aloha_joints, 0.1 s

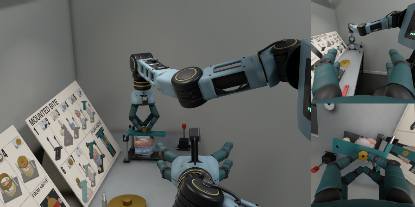R joints 71 20 83 66 -67 -95 -74, 373 -653 114, 1 0 -100, 99 -17 1, 17, tips 18 -17 130, 19 17 130, -19 6 127, -19 -6 127. L joints 38 23 -22 86 -60 92 -156, 450 42 299, -34 -94 -7, -94 34 0, 112, tips 19 66 131, 19 -66 131, -19 -66 131, -19 66 131. Torso joints 750. Base. Camera 754 843 679, -26 -92 -30, -96 28 -3
[0.661, 0.399, -0.379, 1.507, -1.039, 1.598, -2.722, 1.00, 0.019, 0.066, 0.131, 0.019, -0.066, 0.131, -0.019, -0.066, 0.131, -0.019, 0.066, 0.131, 1.238, 0.343, 1.442, 1.147, -1.171, -1.654, -1.285, 0.16, 0.018, -0.017, 0.130, 0.019, 0.017, 0.130, -0.019, 0.006, 0.127, -0.019, -0.006, 0.127, 0.750, 0.000, 0.000, 0.000]

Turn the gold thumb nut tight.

[0.661, 0.399, -0.380, 1.506, -1.040, 1.598, -2.722, 1.00, 0.019, 0.066, 0.131, 0.019, -0.066, 0.131, -0.019, -0.066, 0.131, -0.019, 0.066, 0.131, 1.260, 0.310, 1.489, 1.219, -1.217, -1.634, -0.706, 0.03, 0.018, -0.005, 0.126, 0.019, -0.002, 0.123, -0.019, -0.002, 0.123, -0.019, 0.002, 0.123, 0.750, 0.000, 0.000, 0.000]
